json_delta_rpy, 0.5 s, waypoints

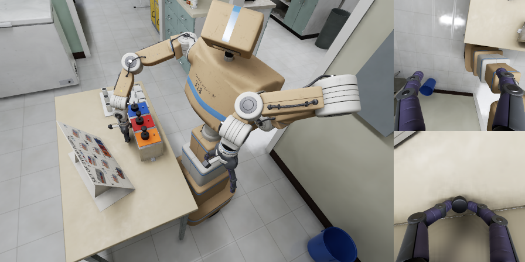R 427 -280 27, 0 0 -100, -38 -92 0, 23, tips 0 -20 145, 0 20 146. L 287 333 443, 0 0 -100, 0 -100 0, 126, tips 0 74 146, 0 -74 147. Base. Camera 601 535 1093, -42 -47 -78, -82 57 10

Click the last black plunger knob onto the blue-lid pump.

{"right": {"position": {"x": -1.3, "y": -22.8, "z": 66.5}, "rotation": {"roll": -0.1, "pitch": 0.0, "yaw": -5.1}, "grip": 0.06, "thumb": {"thumb_x": 0.0, "thumb_y": 15.8, "thumb_z": -5.9}, "index": {"index_x": 0.0, "index_y": -23.4, "index_z": -10.0}}, "left": {"position": {"x": 0.1, "y": 0.1, "z": 0.0}, "thumb": {"thumb_x": 0.0, "thumb_y": 0.1, "thumb_z": 0.0}}}
